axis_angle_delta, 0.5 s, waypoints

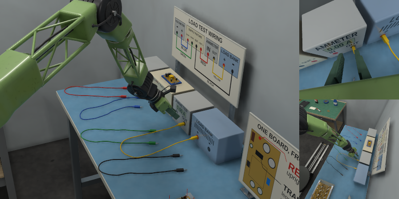R 1124 -49 79, 51 -43 -74, -65 -76 0, 30. Base. Camera -199 -734 1015, 74 46 -50, 54 -84 2

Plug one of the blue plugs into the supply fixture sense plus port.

position: 0.0 0.0 0.0
base: 1.1 1.9 0.2
